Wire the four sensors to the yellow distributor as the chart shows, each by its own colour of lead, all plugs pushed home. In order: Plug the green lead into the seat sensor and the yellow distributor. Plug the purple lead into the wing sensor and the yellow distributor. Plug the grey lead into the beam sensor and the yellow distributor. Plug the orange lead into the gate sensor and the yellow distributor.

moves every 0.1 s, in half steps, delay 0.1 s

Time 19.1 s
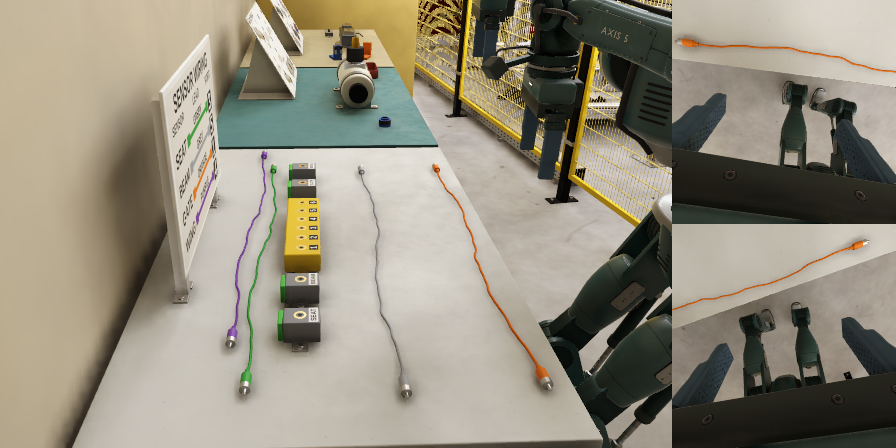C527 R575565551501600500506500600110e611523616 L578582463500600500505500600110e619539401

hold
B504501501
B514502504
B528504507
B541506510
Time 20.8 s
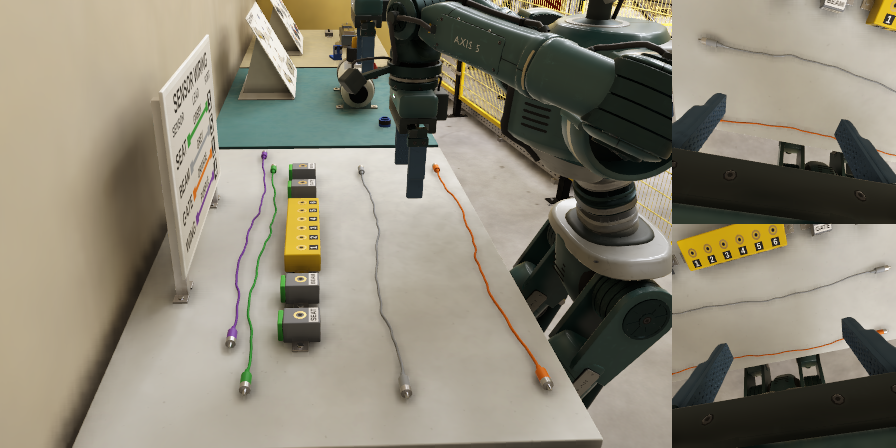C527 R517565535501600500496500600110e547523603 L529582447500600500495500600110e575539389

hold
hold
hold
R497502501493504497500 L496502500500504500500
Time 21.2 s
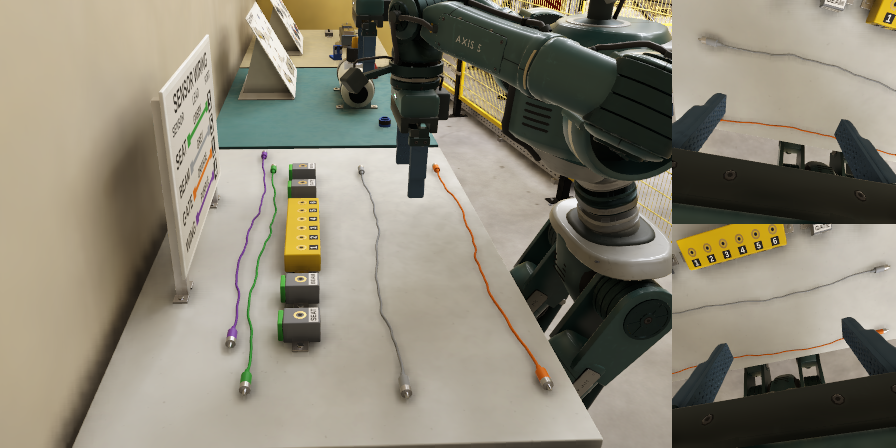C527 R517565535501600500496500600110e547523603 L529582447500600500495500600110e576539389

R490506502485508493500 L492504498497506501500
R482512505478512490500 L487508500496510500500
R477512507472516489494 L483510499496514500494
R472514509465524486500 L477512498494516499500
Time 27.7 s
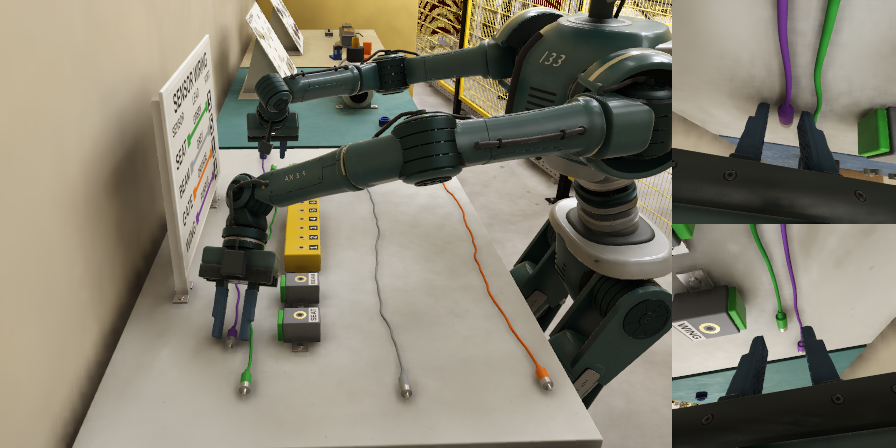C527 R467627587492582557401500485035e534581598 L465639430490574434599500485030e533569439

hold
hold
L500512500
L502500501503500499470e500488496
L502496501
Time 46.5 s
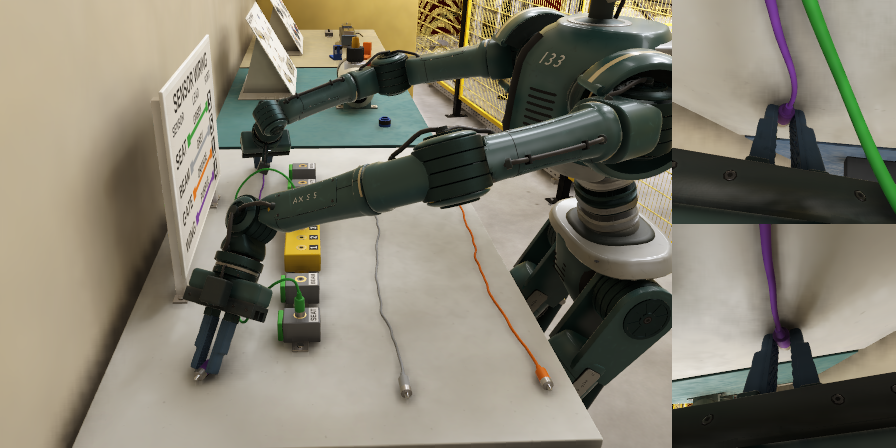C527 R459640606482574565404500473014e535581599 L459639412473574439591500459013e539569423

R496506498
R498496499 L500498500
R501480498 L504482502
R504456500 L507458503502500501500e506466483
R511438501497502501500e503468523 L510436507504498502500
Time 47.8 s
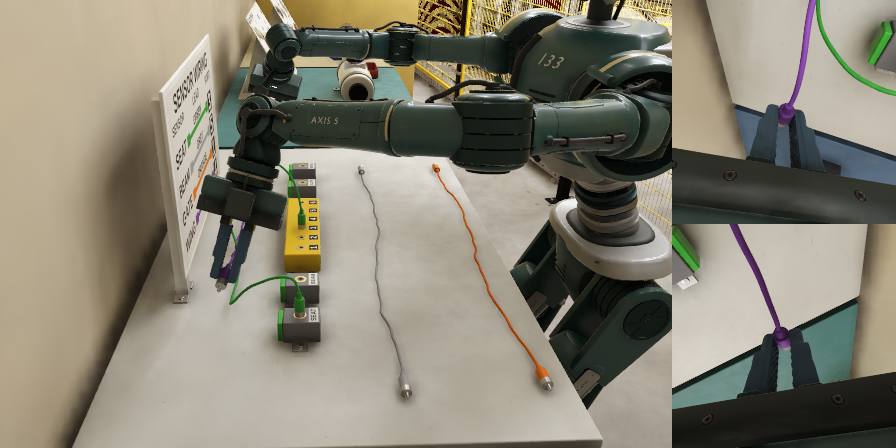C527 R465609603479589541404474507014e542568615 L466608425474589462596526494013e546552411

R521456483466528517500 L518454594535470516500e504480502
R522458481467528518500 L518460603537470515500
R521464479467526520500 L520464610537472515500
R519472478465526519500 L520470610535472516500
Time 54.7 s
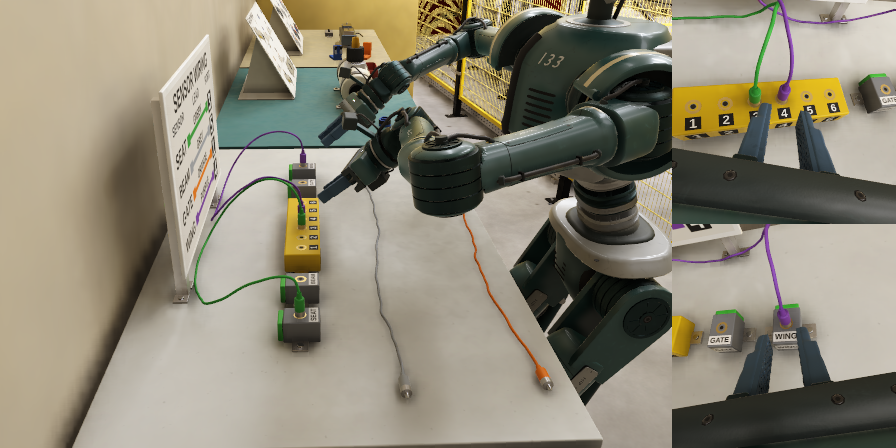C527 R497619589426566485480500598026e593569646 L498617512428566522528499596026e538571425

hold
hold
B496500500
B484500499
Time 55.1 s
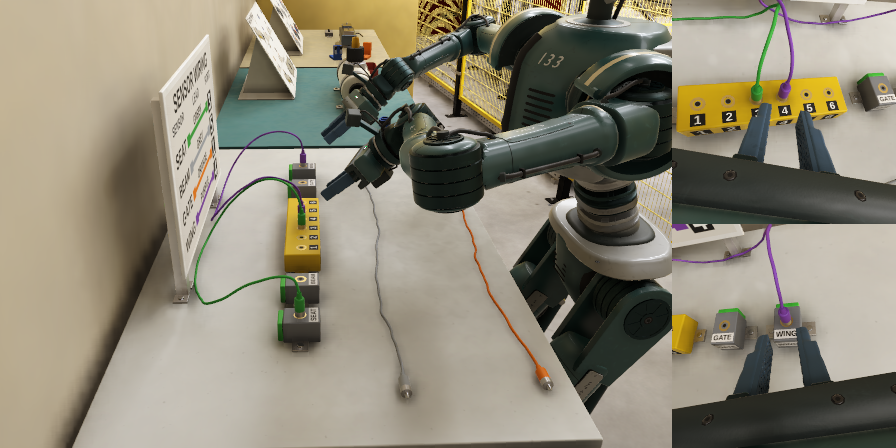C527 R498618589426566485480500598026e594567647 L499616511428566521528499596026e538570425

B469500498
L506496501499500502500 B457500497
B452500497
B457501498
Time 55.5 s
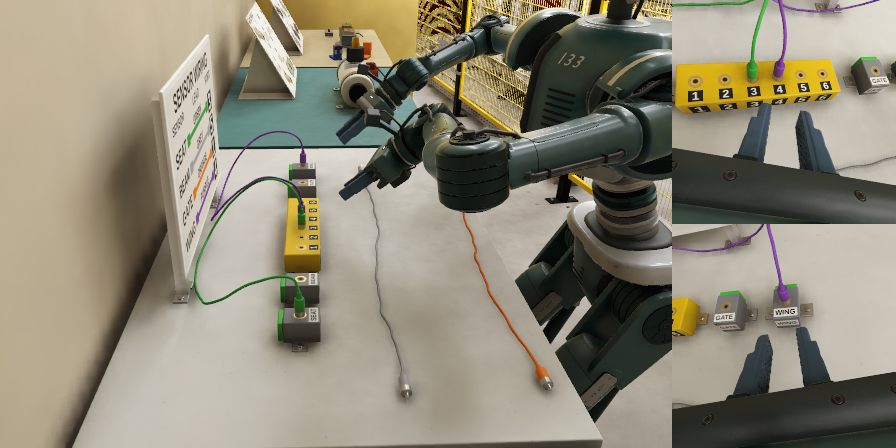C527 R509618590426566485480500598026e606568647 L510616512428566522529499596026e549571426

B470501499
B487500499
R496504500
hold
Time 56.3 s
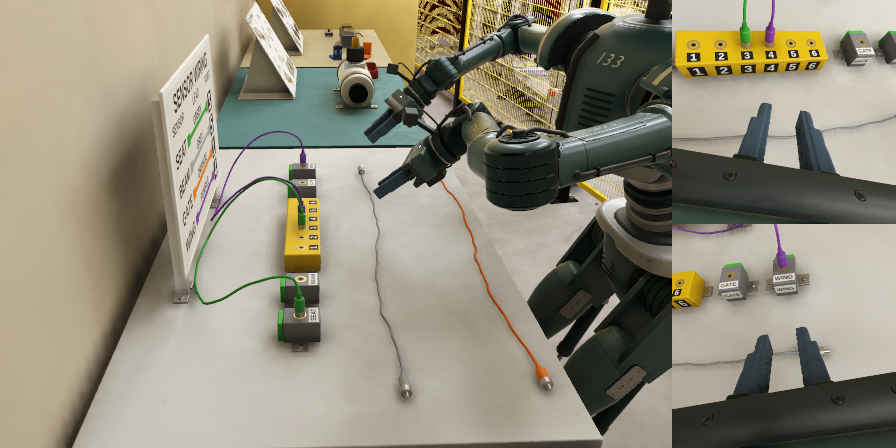C527 R523618591426566485481500598026e619567648 L523616513428566522529500596026e561570427

R500496500 L500496500
R500482500e500482500 L500482500e500482500
R500464500e500464500 L500464500e500464500
R500452500e500454500 L500452500e500454500
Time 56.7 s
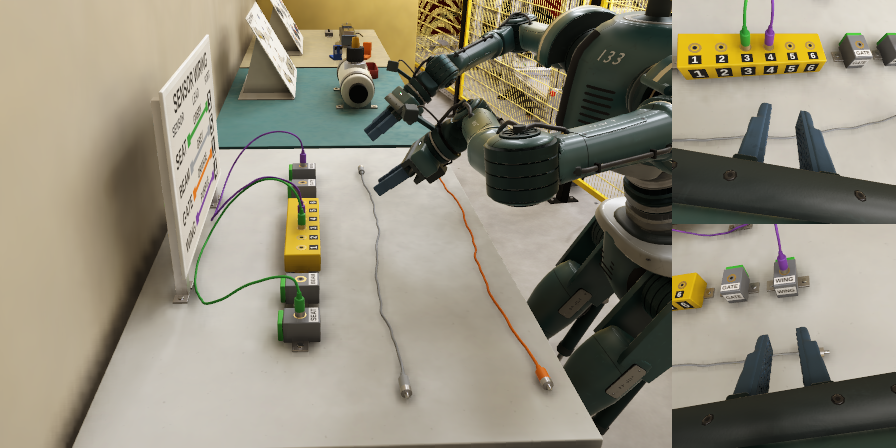C527 R523615591426566485481500598026e620566648 L523613513428566522529500596026e561569427

R500452500e500456500 L500454500e500454500
R500458500e500458500 L500458500e500458500
R500472500e500466500 L500472500e500468500
hold
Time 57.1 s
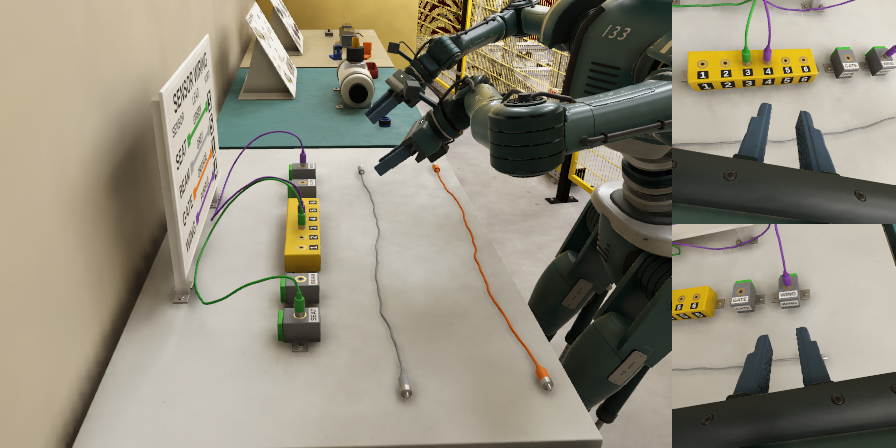C527 R523606591426566485481500598026e620557648 L523604513428566522529500596026e561559426

hold
L500500500
R500498500
hold
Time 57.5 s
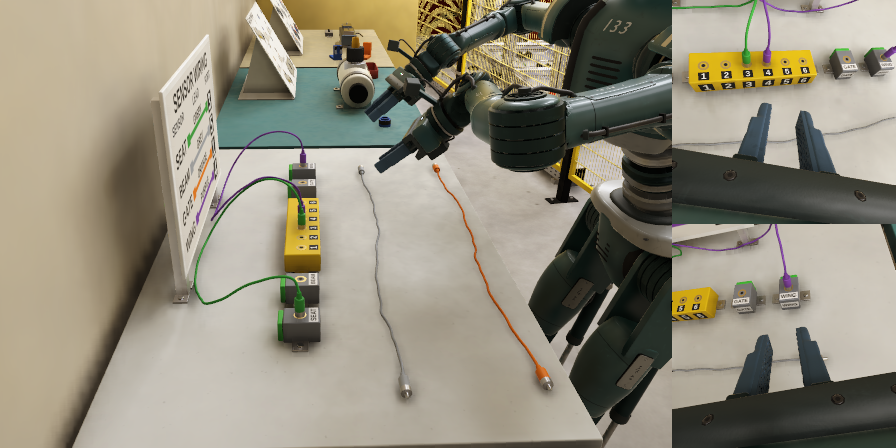C527 R523605591426566485481500598026e620555648 L524603513428566522529500596026e561558427

R500500500503498499500 L500500496498502499500
R499504497506496496500 L501502487495504497500
R499506497510490493503 L503506475490508493503
R498510495516484490500 L502510461485514489500
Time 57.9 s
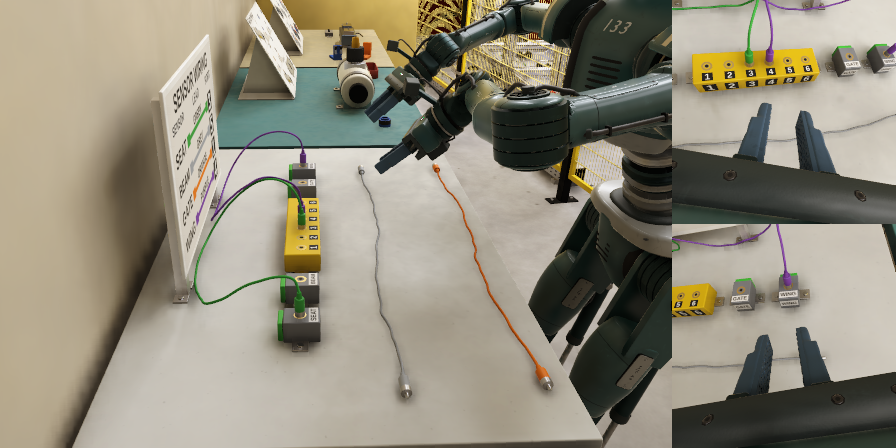C527 R523606591428568485478498598026e619555647 L524604511430568522531502595026e562557425

R499514493522480486506 L502512448480520486508
R498518490527476484500 L504516434473524483500e525462450
R497520492533472480505 L506518421467526480505
R499522493537468477500 L505518412464530477500
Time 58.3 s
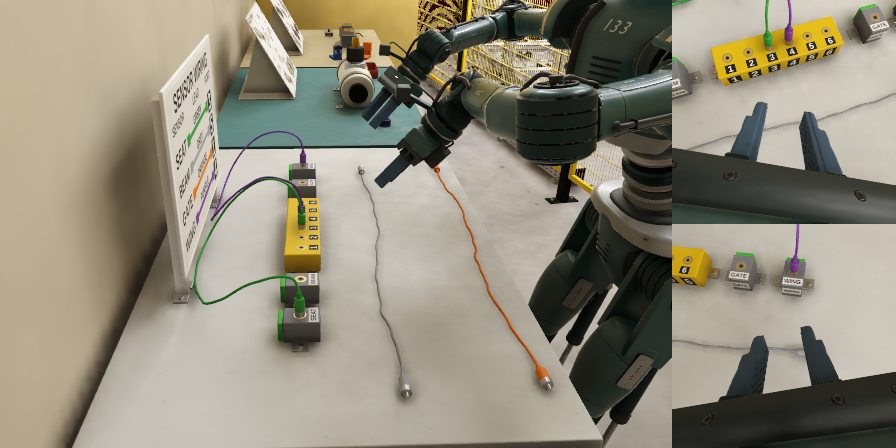C527 R523609589438577487462485591038e614559646 L524607499441578519546513588038e566552417

R500524491538464476500 L504520405463532474500
R498524490540464475500 L506520401463534476500
R497524492540464475500 L506520401461534475500
R498524495540464475500 L506520401461534475500e520478481
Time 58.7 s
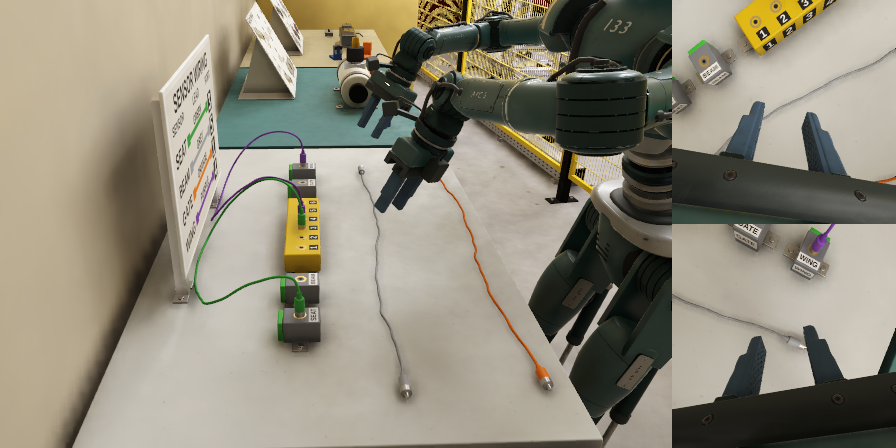C527 R522614587456590496436472571039e603565642 L525611479459591508568525569039e573545407

R497524497540464475500 L504518401461534475500e518476484
R498522495540464476500e439512461 L505516399461534475500
R498522495540464476500e444506463 L502516400461532475500
R497518497540464476500 L503514402463532476500
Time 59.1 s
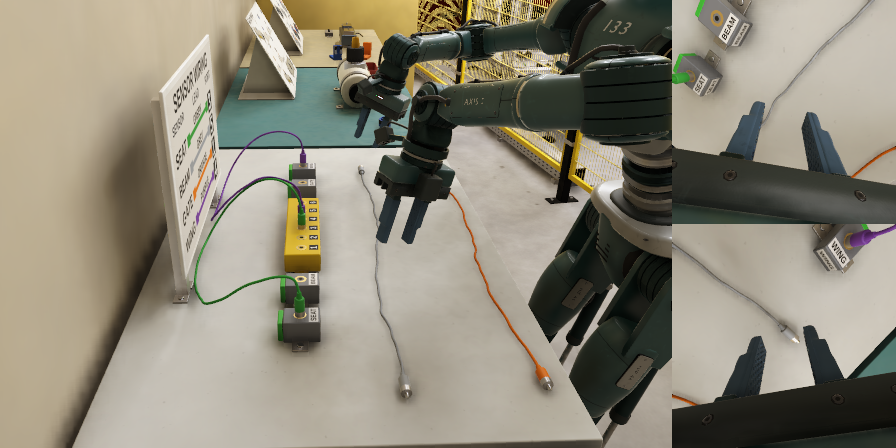C527 R522619586473595513414470542039e590570635 L526614457476596489587527542039e578541402

R498520499538466476500 L504514405463532476500
R498518499534468478500 L502512410465530480500
R498518499533472482500 L502512419467526480500
R500516500530474483500 L500512428471524482500
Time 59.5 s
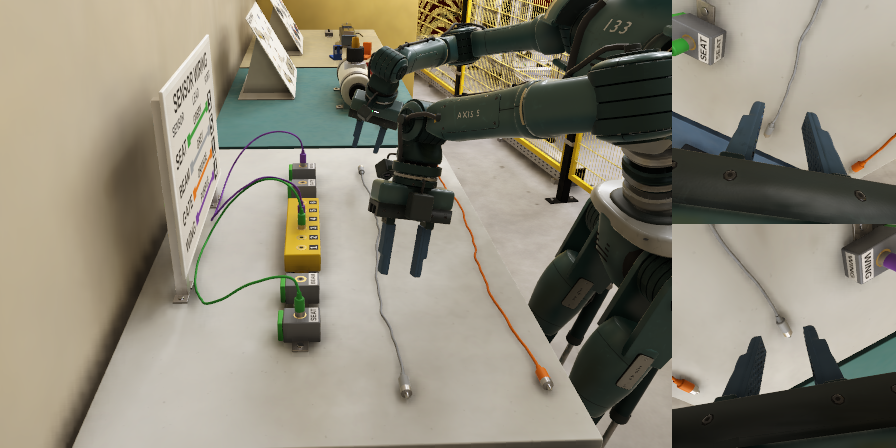C527 R522623586484593533403479511039e580570627 L527617437487594468597519515039e579540401

R499514502527476484500 L500512434474522484500
R499512502523478484500 L501514441478520485500
R499510502519480487500 L501516450479518488500e496498505
R499508502518484490500 L500520462481514489500e493504506
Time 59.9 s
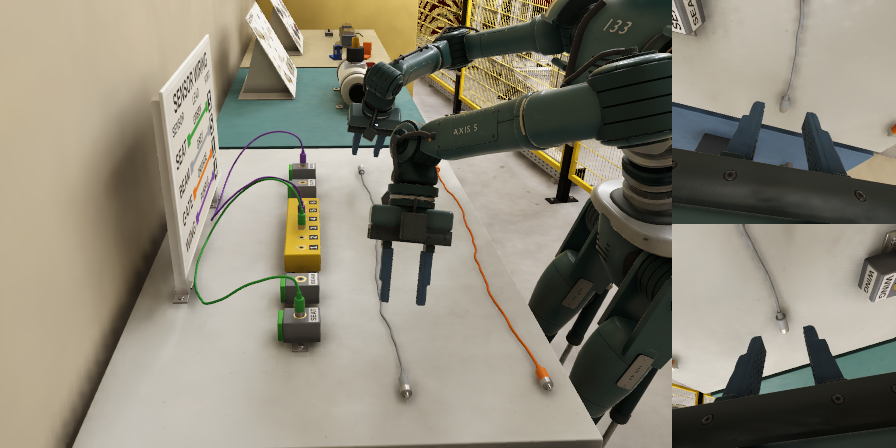C527 R521625586488587547401491491039e574571621 L527620423491588453600508497039e580541400

R501508503515486491500 L499520473484512491500e490518507
R501508503513488491500 L501522483488510492500e495522502
R499506502510492493500 L500520491491508496500e494518504
R500502500505496498500 L499512497495504497500
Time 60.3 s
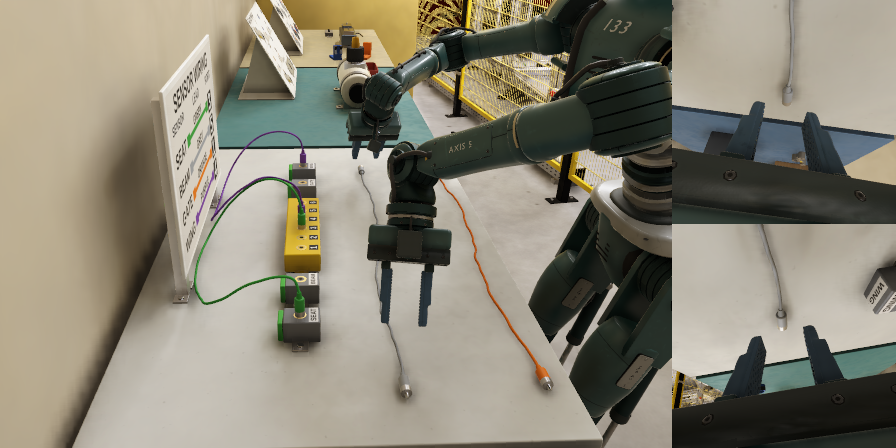C527 R522627587488583555402499480039e571571618 L527624418492583444599501488039e578543402

hold
R500500500
hold
hold
R498506508 L500506491
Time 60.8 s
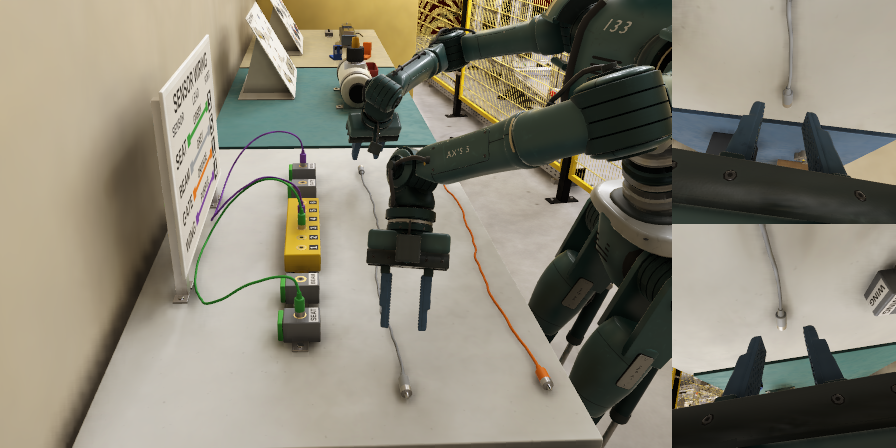C527 R521627587488582556402500479039e571571617 L527625418492582443599500487039e577545402

R498514519504500500495 L500512480497500501495
R497522530508500502500 L502520468493500501500
R497526536512498503500 L501524459488500503500
R496528538514498504500 L500526458486500502500e502526496
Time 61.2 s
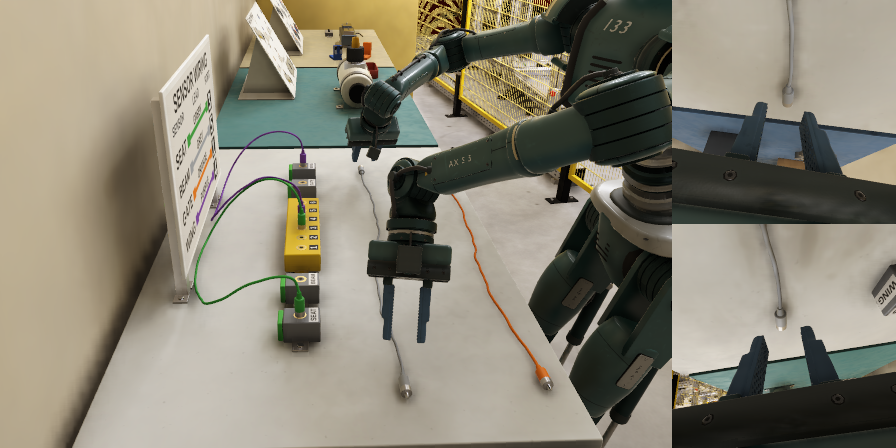C527 R521630591487579559402500479034e572572618 L527629413492580440599500487034e578546401

R497530531512498503500 L500528462488500501500e503532495
R496530522508500502500e504506502 L500530471491500500500e507534494
R497528516e500508496 L500528480
R498524508 L501526489
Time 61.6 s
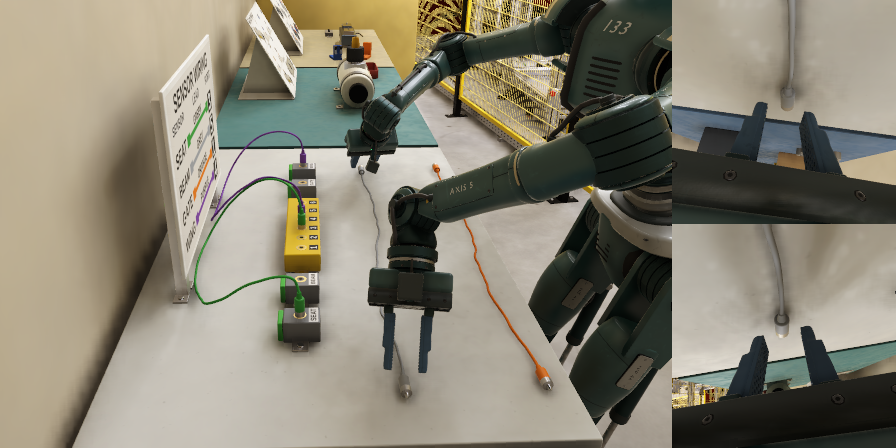C527 R520637598485575565402500478034e573574619 L527634406491575434599500487034e579552400

R500524504 L501524494
R500518500 L501518498
R500512500 L500512500
L499506502
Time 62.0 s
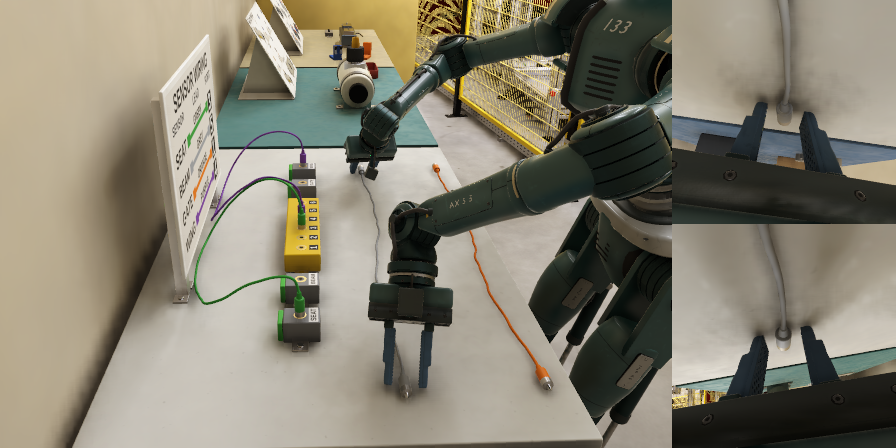C527 R520640598485574565402500478034e573575618 L527639405491574434599500487034e579555401

hold
hold
R501510498498500499466 L499504502500500500466
hold
hold
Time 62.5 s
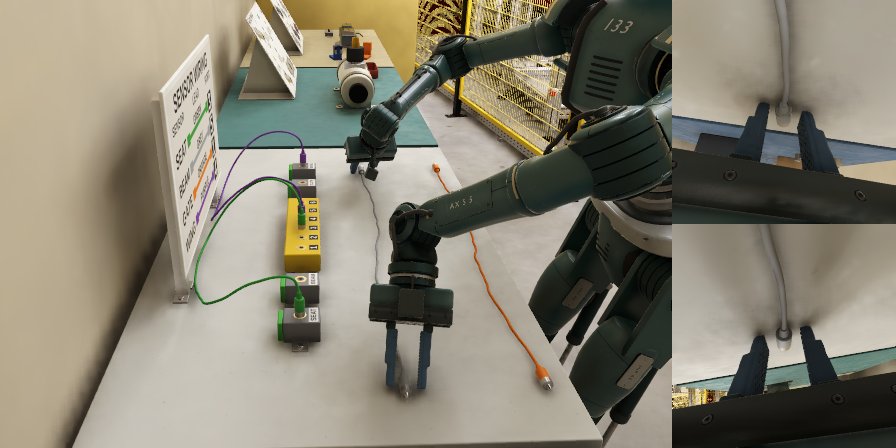C527 R521640599486574566402501479029e573576618 L527639405491574433599500487026e578555401

hold
hold
hold
R495502497 L496496500
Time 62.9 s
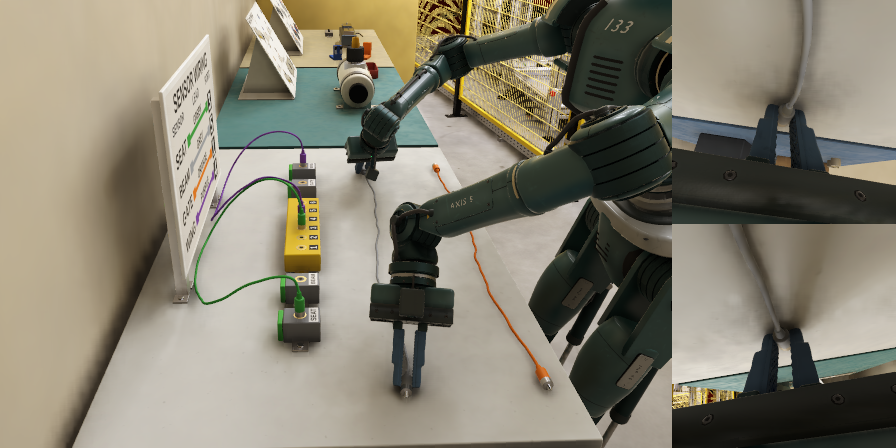C527 R521640598487574566402501479014e573576618 L527639405491574433599500487014e578555401

R495486497 L495482502
R494466493496500505500 L495462502504496502500
R497444492491506505500 L498444504508492506500
R495432487482514510500 L495434506516486512500
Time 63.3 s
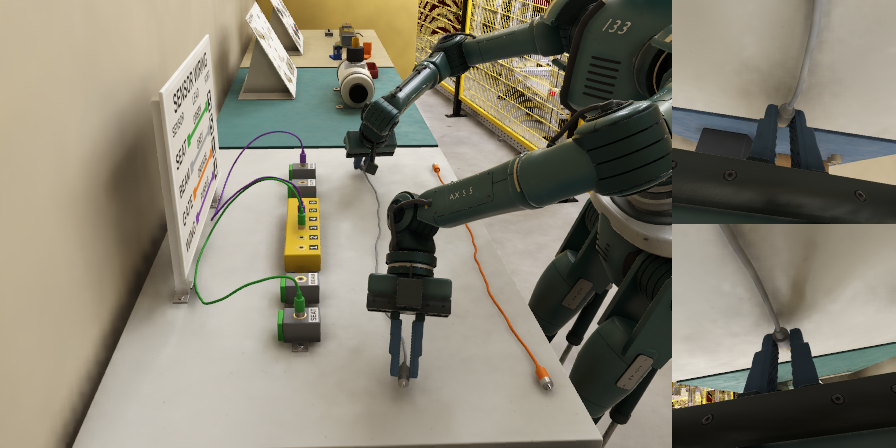C527 R520636597485575564402499479013e573574619 L526634405491575435599501488014e579554400

R491422485476520513500 L490424508523480517500
R489414482470524517500 L484414510528476520500
R486408478466526517500 L483408514531474523500e535464477
R479400473465526519500 L477402516533472524500
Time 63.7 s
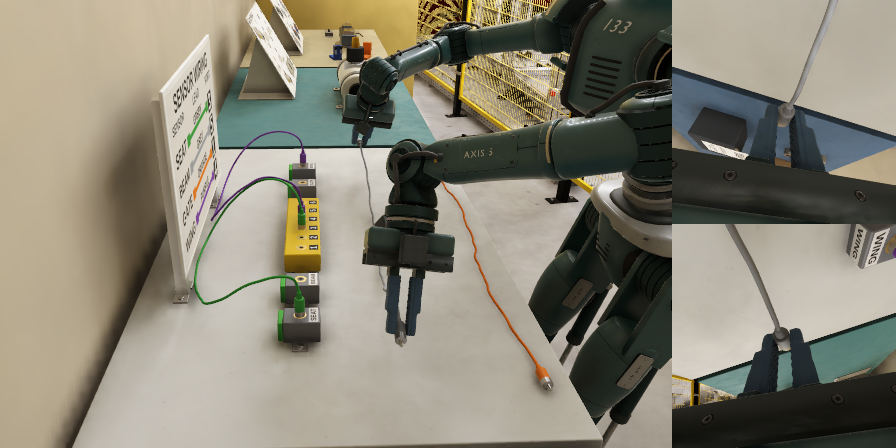C527 R518619594485585551401485496013e575569622 L524617407490585448599515505014e586547394

R475394469465526519500e497462507 L471396520533472524500
R468394463464528521500e490446502 L464396521533472524500
R462402463462528520500e485454493 L458402520533472524500
R451420464463526518500e483470485 L446420517533472524500
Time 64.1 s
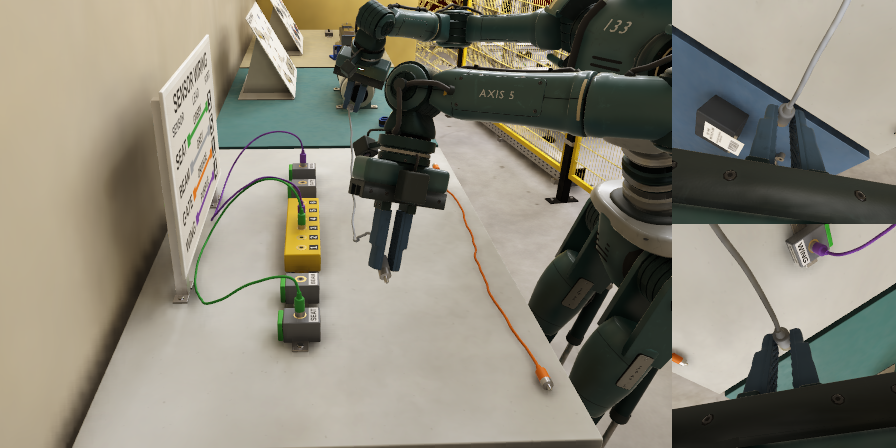C527 R512596587480593531406473521013e574560624 L517595412482593468591528530014e591541391

R435446470465526519500 L431446512533472524500
R412468475467526520500 L411470507531474523500
R392482481469522519500 L391486503528478521500
R377490485473520516500 L377492499524480520500
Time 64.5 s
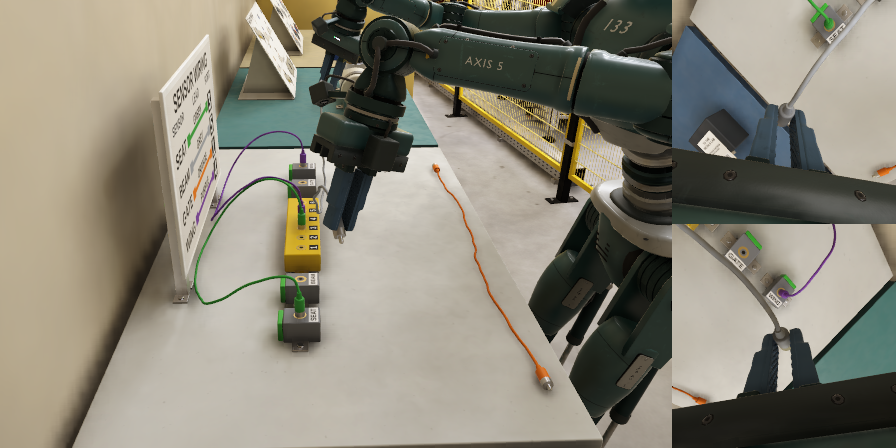C527 R496586581471595511417469546013e569556620 L501584414471595486577532555014e588538394

R372492487475520517500 L371496498523480517500e430502567
R383496481472522518500 L382498503526478521500
R405500472468524521500 L405500511529474524500
R430508446466526522500 L429508535530472525500
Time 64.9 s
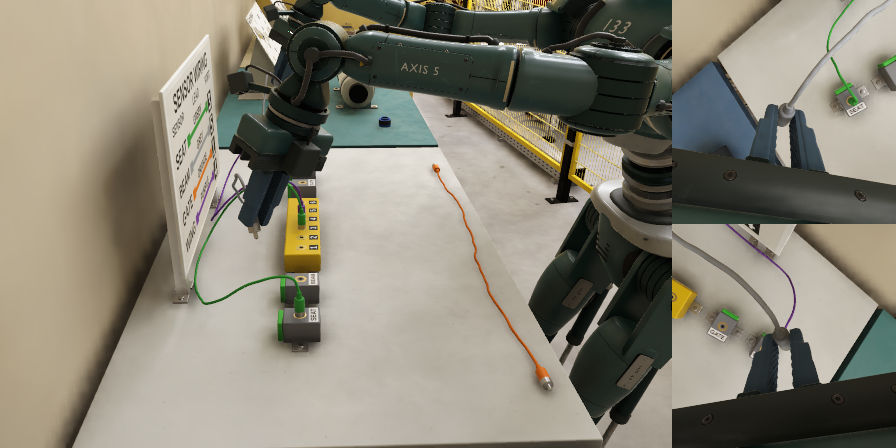C527 R471585577461592497429472565013e560555606 L476583415460592498563529572014e574540407

R452518412467526520500 L448520569530474525500
R471530390469524519500 L463530595529476522500
R483536380469522519500 L473536606528476521500
R495540381469522519500 L484538607528476521500e501520498
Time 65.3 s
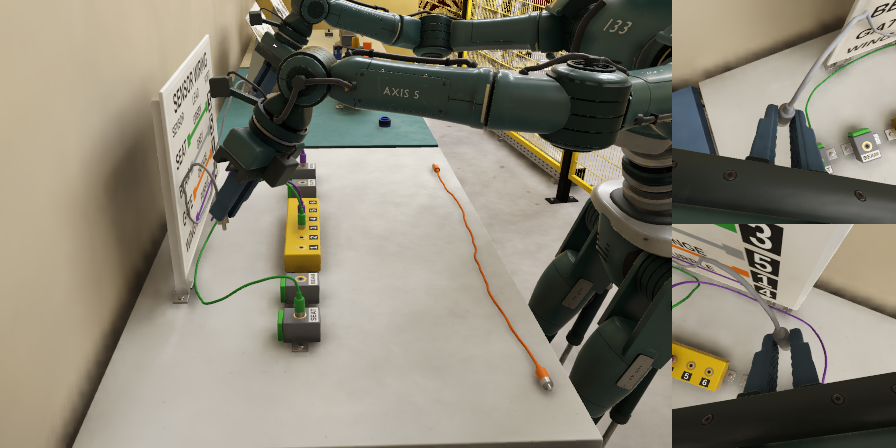C527 R461589558447583486447480583013e557560597 L466588430445583508543520588014e570545411

R508544387467524518500 L499544603529476522500e503518493
R522548396467522518500 L516548593530476521500
R535552406468520516500 L530552584528478520500
R547552427477516511500 L542552568522484515500
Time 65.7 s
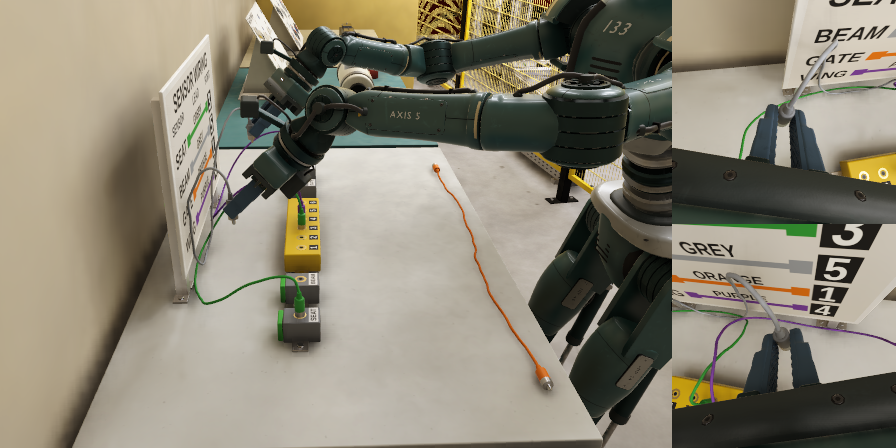C527 R464599535433571478464494593013e558573592 L466598451430571513524506597014e571550410

R559556454 L555556547513492506500
R564550477497502501500 L561550526504496502500
R567542493 L563540511
R562538500e528526530 L557534504
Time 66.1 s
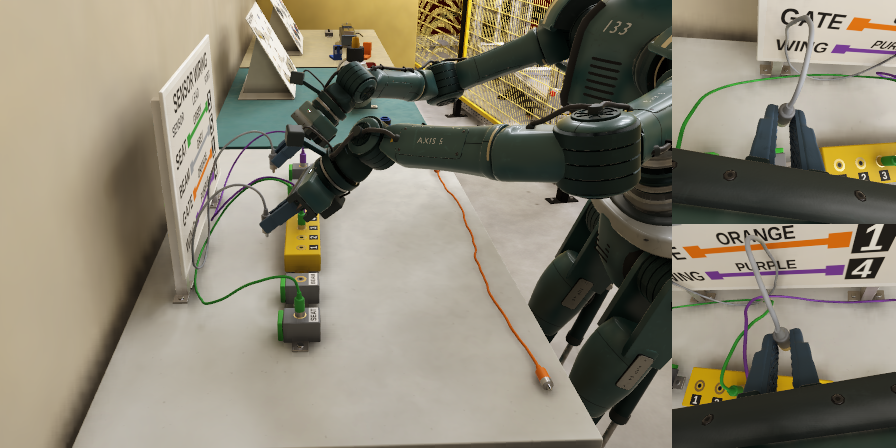C527 R476610526429566477469500595013e563585593 L478608460426566514519500598014e574557406

R551538504 L548536500
R534540502 L533540500
R519542502 L518542499
R507538499 L506536501
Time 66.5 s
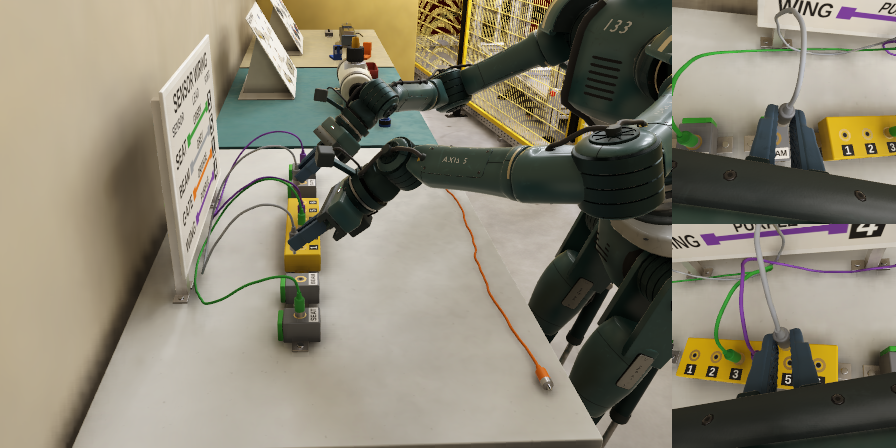C527 R486618526429566477469500595013e569590598 L487616460426566514519500598014e579561401

R503530499 L502530501
R502520501 L502520501
hold
hold
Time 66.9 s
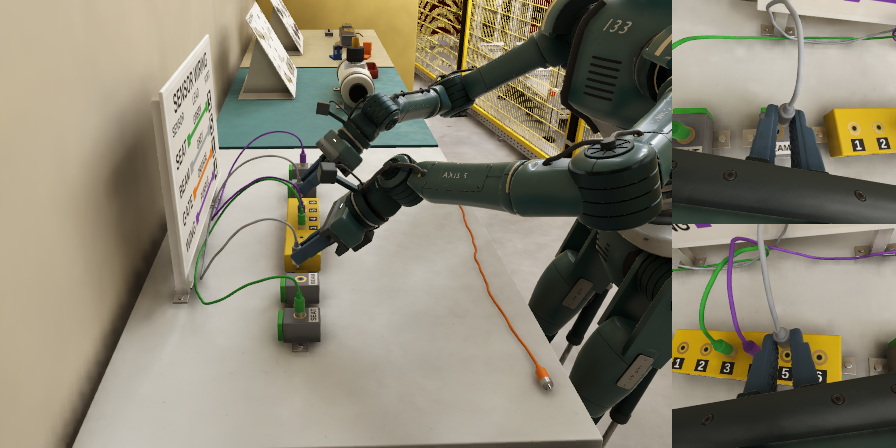C527 R487623526429566477469500595013e571593598 L488622461426566514519500598014e579564402

hold
hold
hold
R498498499
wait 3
R503508497 L503506497
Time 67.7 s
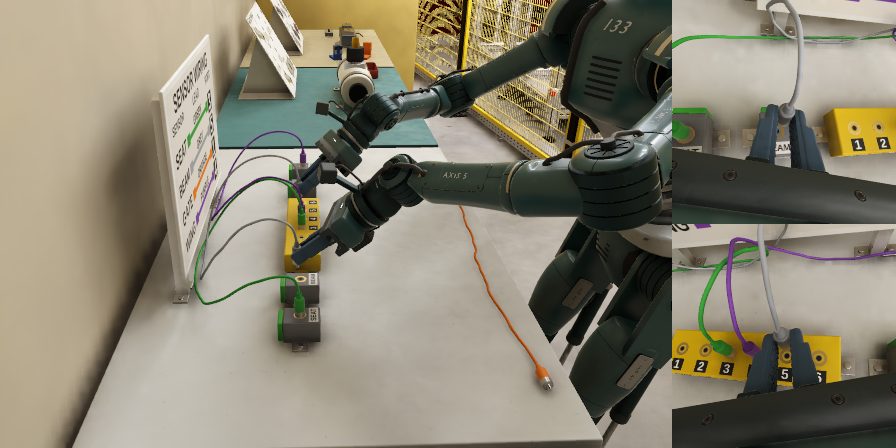C527 R486623526429566477469500595013e571593598 L488622461426566514519500598014e579564402

R507514494 L506512496
R507518494 L506514496
R505516498 L504512500
R503514499 L502512501
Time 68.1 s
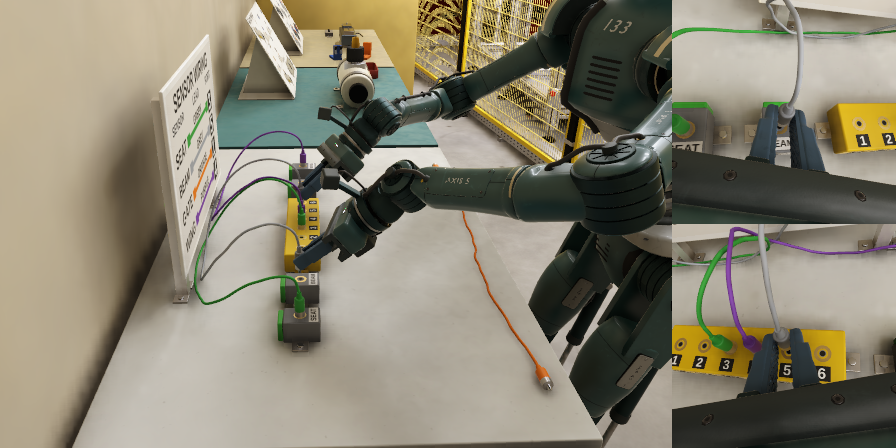C527 R487626525429566477469500595013e572594598 L489624460426566514519500598014e580565401

R500512500 L500512500
R500512500 L500512500
R499514502 L500514500
R500514500 L500514500e499502502
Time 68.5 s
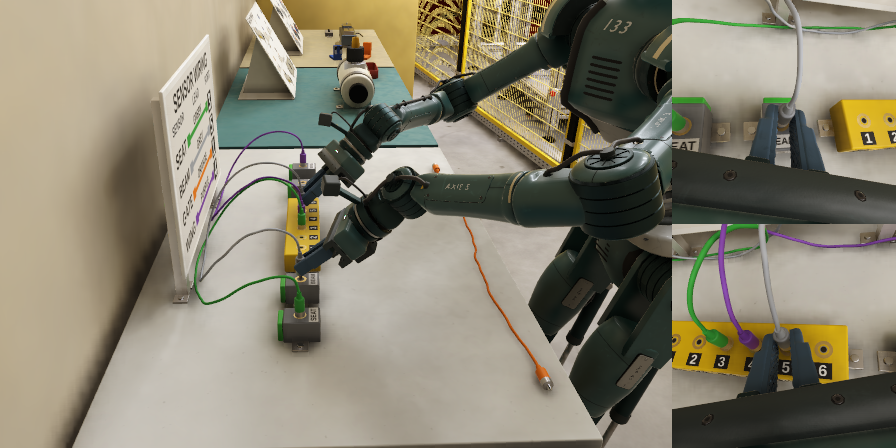C527 R488629525429566477469500595013e572596597 L489627460426566514519500598014e580567402

R500520500 L501518498e496502505
R500526500 L501524498
R500532500 L503530499
R502538501 L503536499
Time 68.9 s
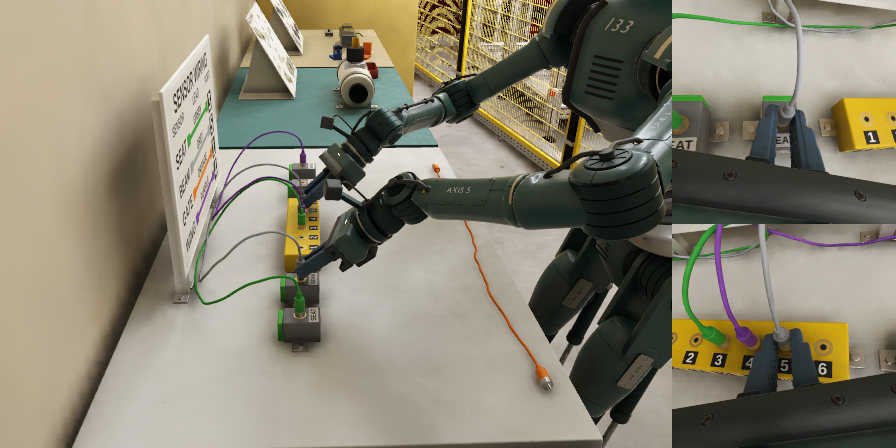C527 R488630525427565477469500595013e573597597 L489628460425565514519500598014e580567402

R502542501 L503542497
R502536501 L503534497
hold
R500526500 L503524499
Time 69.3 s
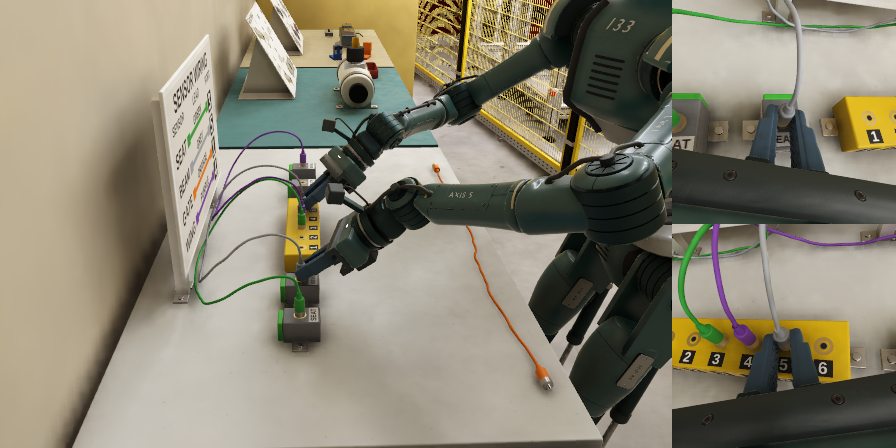C527 R488631525426563476469500595013e574598597 L489629460424563514519500598014e580569402

R500518500 L501516498
R498510499e493490501 L501508498
R498504499 L501502498
R498502499 L500500500
